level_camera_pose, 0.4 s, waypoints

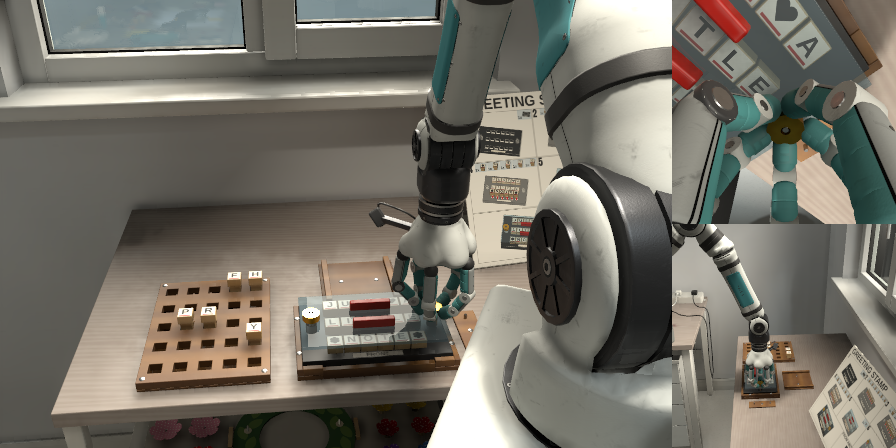R 137 556 765, 0 100 0, 100 0 1, 19, tips 0 -17 145, 15 -9 146, 12 14 146, -10 15 145, -17 -4 145. Base. Camera 1350, 0 48 88, 100 1 0
R534639441500600500600500501019t500500500i500500500m500500500r500500500l500500500 B500500500

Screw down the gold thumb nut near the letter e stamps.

R534639442500600500595500469005t500507496i489518491m484490490r505483490l517493491
